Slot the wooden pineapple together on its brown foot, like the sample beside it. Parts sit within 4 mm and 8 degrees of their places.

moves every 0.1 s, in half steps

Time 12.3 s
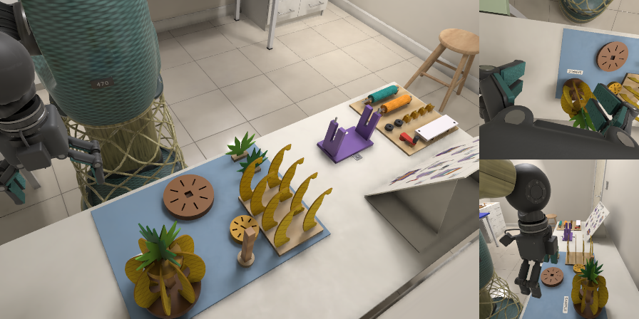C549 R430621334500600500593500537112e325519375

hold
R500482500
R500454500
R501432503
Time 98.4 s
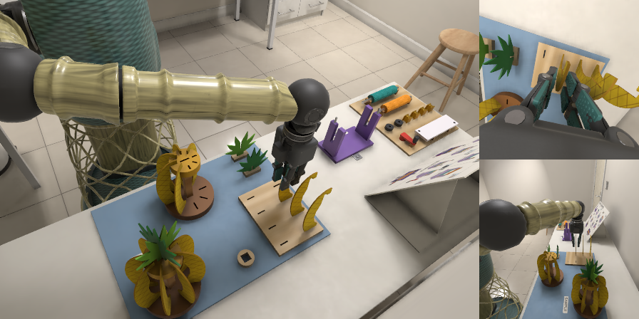C549 R536659370500600500552500415009e419582350

hold
hold
hold
hold
R499478502
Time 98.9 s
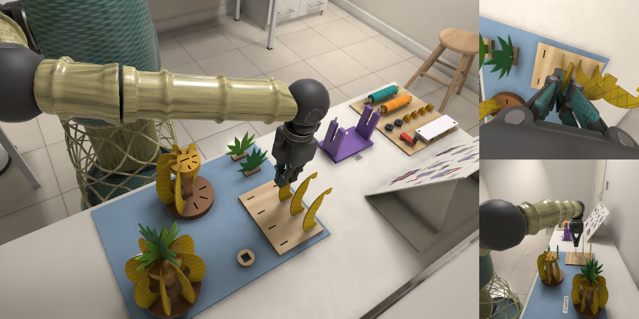C549 R536659370500600500552500415002e419582350

R496458500500496500500
R480458491500480500500
R460474482500460500500
R441484474500444500500
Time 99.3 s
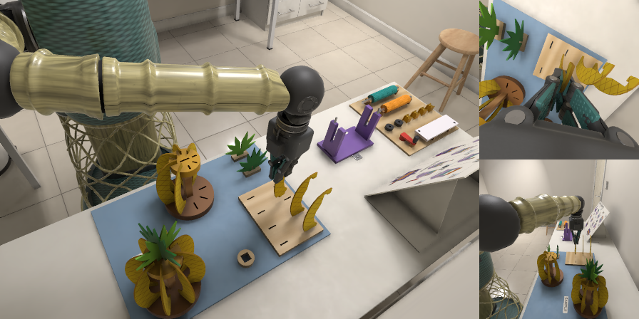C549 R532651368501600500565499424002e414579348

R428488471502432501500
R420494469501424503500
R416500468499418502500
R414504467499416502500
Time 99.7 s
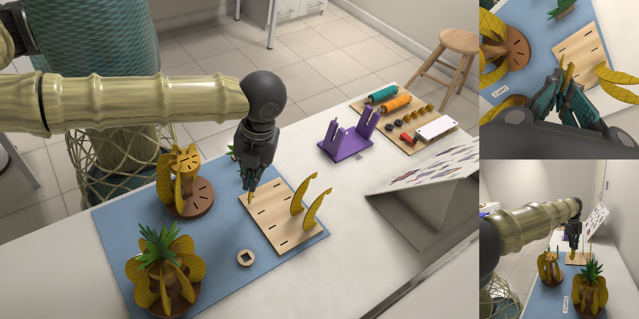C549 R512650360501600499598499480002e396581338

R412504466501418503500
R418506468501422503500
R425508472501426503500
R434506480501438503500
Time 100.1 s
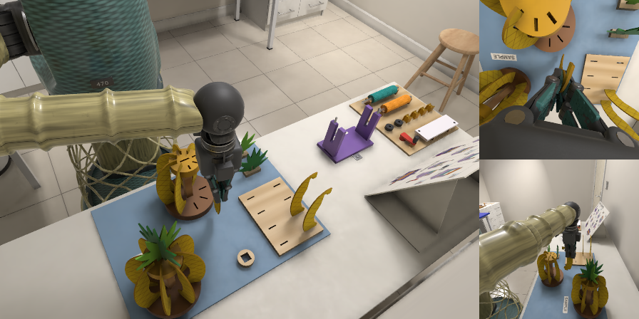C549 R496651354501600500595499532002e378586330

R447506488499452502500
R468504499500472500500
R486502507
hold
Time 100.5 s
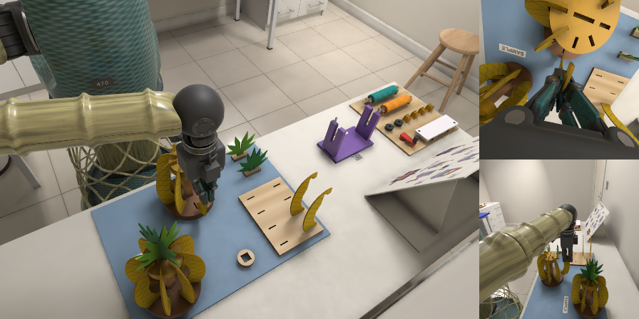C549 R488652353501600500585499553002e370587328

hold
hold
hold
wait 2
R492500514
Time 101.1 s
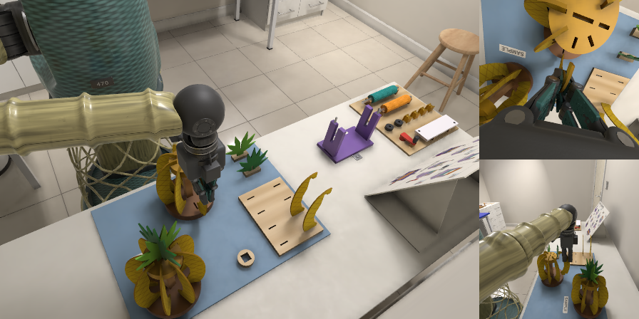C549 R488652354501600500585500552002e370587328

R484500526498500499500
R484500526
R488500519
R492504509
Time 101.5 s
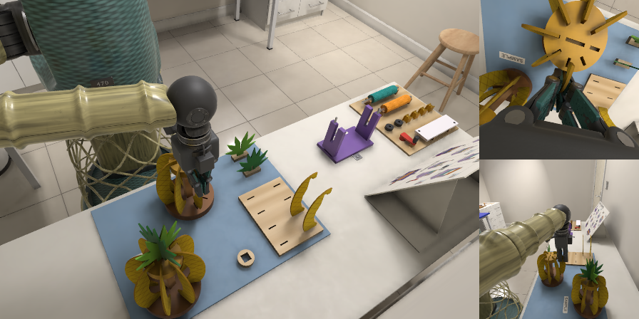C549 R485652358501600499585500552002e368586328

R497506503
R500508500
R502508501
hold
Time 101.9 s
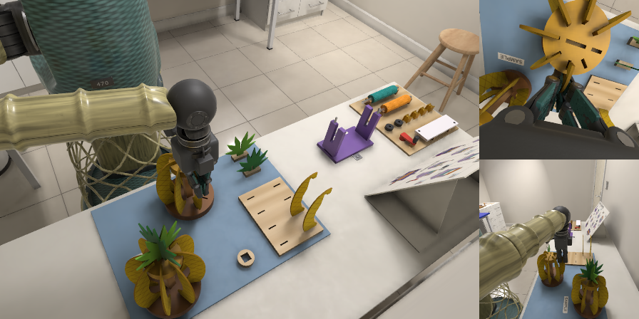C549 R485654359501600499585500552002e368587328

hold
R500498500
R500494500
hold
R501500503
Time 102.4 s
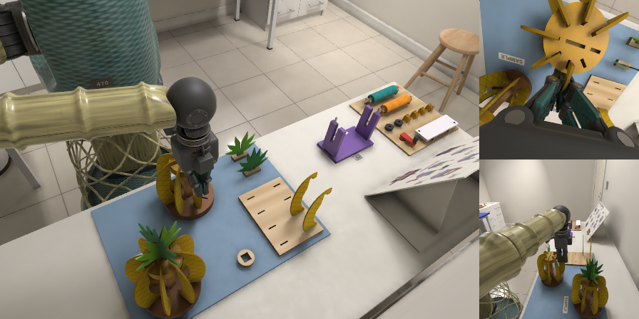C549 R485653359501600499585500552002e368587328

R502504501
R500506500
R500504500
hold
hold
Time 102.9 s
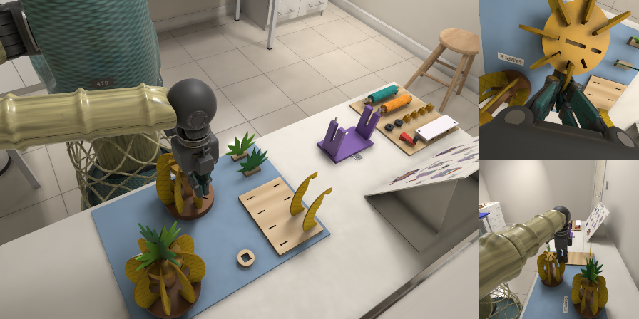C549 R485654359501600499585500552002e368587328

R498498499
R498494499
hold
R500500500
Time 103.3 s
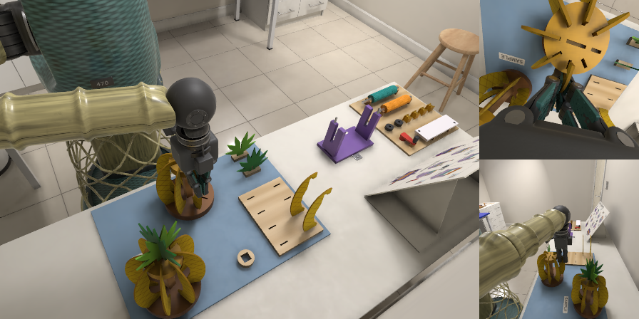C549 R485653359501600499585500552002e368587328

R500504500
R499506502
R499504502
hold
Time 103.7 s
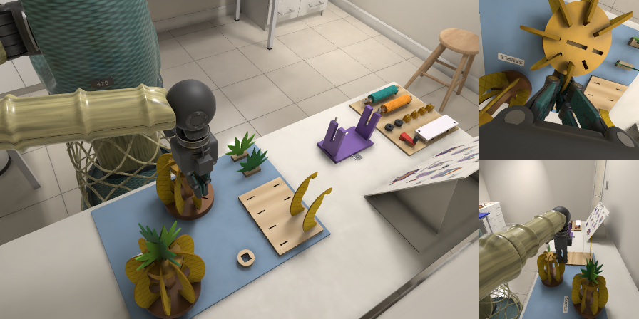C549 R484654359501600499585500552002e368587328

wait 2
R502504501
R502506501
R502506501
R500506500
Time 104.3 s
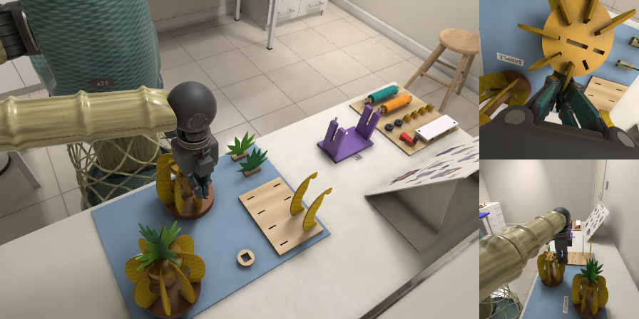C549 R485655359501600499585500552002e368587328

R500506500
R500504500
hold
hold
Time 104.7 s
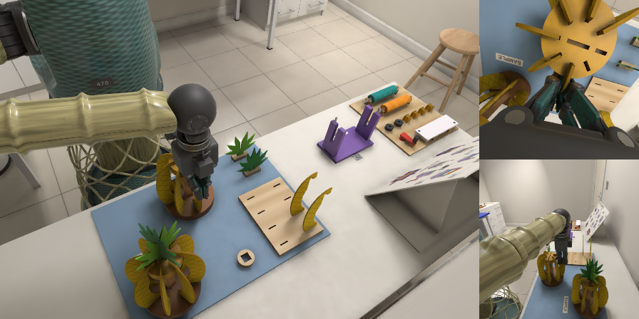C549 R485656359501600499585500552002e368588327

R500500500500500500510
R500500500500500500507
hold
hold
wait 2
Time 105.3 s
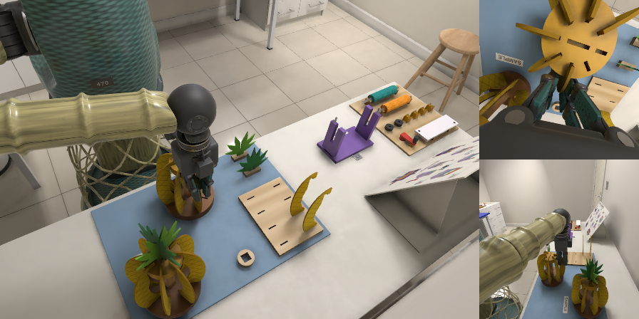C549 R485656359501600499585500552013e368588327

R502480501
R503456499e498486504
R503436497
R507430494500504500512
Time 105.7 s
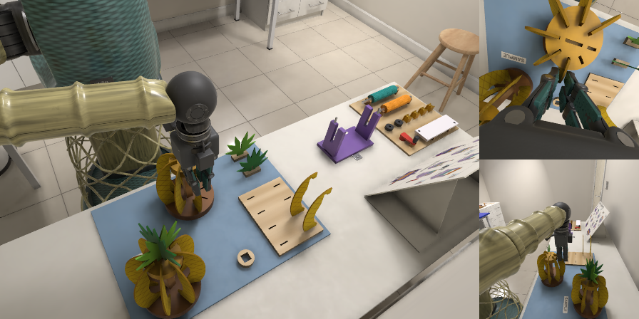C549 R485648358501600499585499552013e368585328

R524434491500520500500
R544446493500538500500
R570464495500556500500
R585480500500568500500
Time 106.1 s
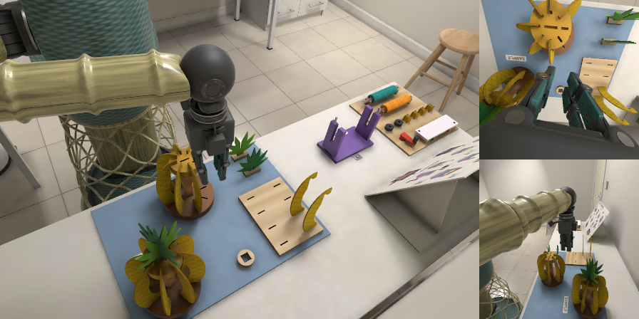C549 R492636357501600499594499534025e376577333

R597494503500576500500
R604502506500582500500
R608510508498584499500
R610514509498584499500
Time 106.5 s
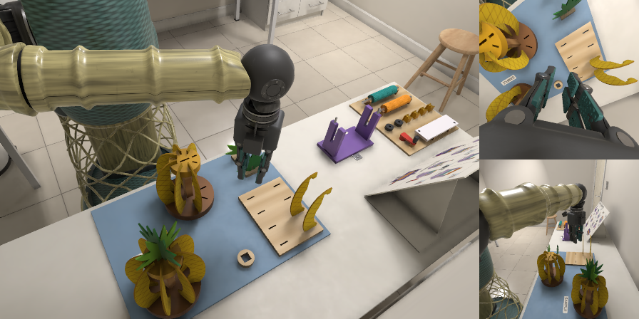C549 R517636358499600500594500467025e398573342

R605518509499580497500
R597520507499574497500
R580520507499562497500
R563520506499548497500
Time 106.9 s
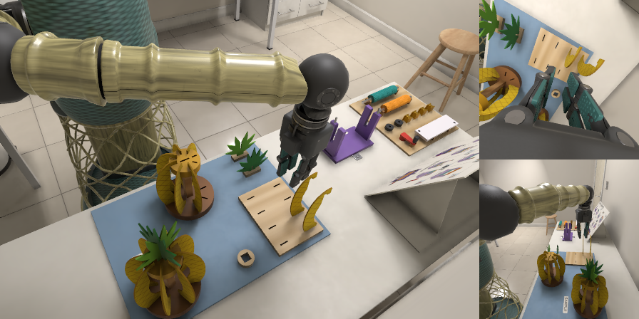C549 R538640360499600500562501422025e418575353

R535516504499528497500
R511510500
R498504499
R498502499
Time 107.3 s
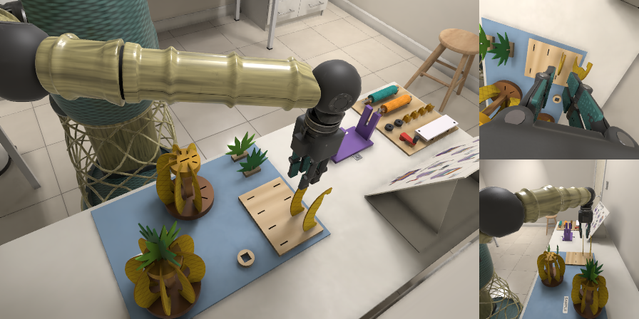C549 R543642360500600500552500415025e422576355

hold
hold
R500520500
R500540500
